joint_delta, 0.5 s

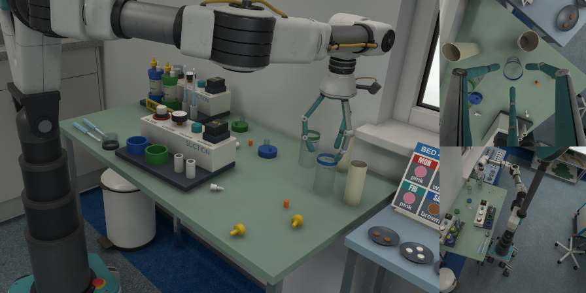R joints 86 66 -90 70 -91 84 -6, 569 -485 923, 0 0 -100, -98 -18 0, 67, tips 0 -40 200, 34 20 200, -35 20 200. Torso joints 380. Base. Camera -241 -1096 1394, 55 72 -44, 80 -59 3

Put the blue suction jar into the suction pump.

R467493496486501465498501t500500500i500500500m500500500 B500500500
